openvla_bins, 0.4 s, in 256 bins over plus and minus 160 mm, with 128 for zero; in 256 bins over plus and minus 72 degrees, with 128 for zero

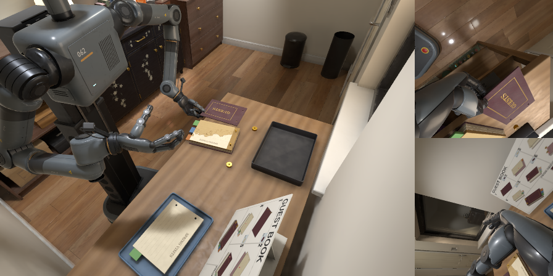R -124 -47 663, 64 -70 32, 76 64 -13, 96, tips 17 -13 122, 29 106 123, 6 107 125, -18 107 121. L -21 -147 1224, 90 33 -29, -4 -60 -80, 0, tips 18 -51 119, 25 -66 124, 6 -64 122, -14 -42 56. Camera 812, -5 -68 -73

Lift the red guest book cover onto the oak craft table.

128 128 128 128 128 128 255 128 128 128 128 128 128 128 128 128 128 128 128 128 128 129 128 128 128 7 125 147 137 129 113 132 128 117 132 128 128 128
